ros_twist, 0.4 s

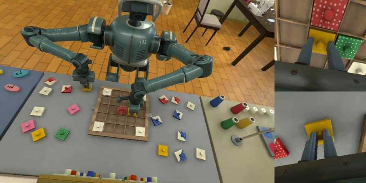R 300 -236 24, 0 -1 -100, -12 99 -1, 13. L 426 62 33, 0 0 -100, -100 0 0, 28. Base. Camera 766 7 704, -58 9 -81, -7 98 16

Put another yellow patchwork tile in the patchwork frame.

right_twist: {linear: {x: 0.011, y: 0.014, z: 0.051}, angular: {x: 0.00, y: 0.00, z: -0.01}}
right_gripper: {position: 0.000}
left_twist: {linear: {x: 0.007, y: 0.019, z: 0.048}, angular: {x: 0.00, y: 0.00, z: -0.01}}
left_gripper: {position: 0.028}
cmd_vel: {linear: {x: 0.000, y: 0.000}, angular: {z: 0.000}}
